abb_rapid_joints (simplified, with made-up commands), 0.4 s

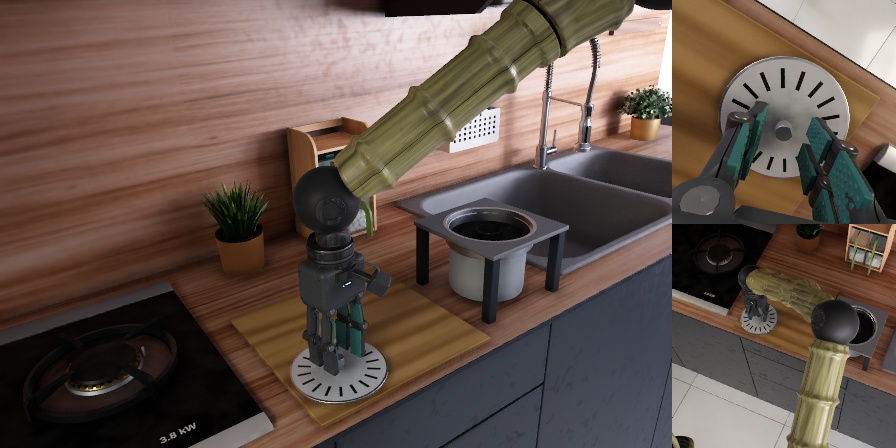R joints 122 10 40 88 -49 -55 53, 804 6 47, 0 0 -100, 5 100 0, 42. Torso joints 638. Camera 370 449 507, 63 -67 -39, -74 -67 -6
MoveAbsJ [122.2,9.9,39.8,88.4,-48.6,-54.6,53.0], v10, fine, tool0;
g_MoveTo 42.0;
Set_torso [638.0];

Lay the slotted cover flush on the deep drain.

MoveAbsJ [121.6,9.6,39.2,88.6,-48.8,-53.6,53.2], v30, fine, tool0;
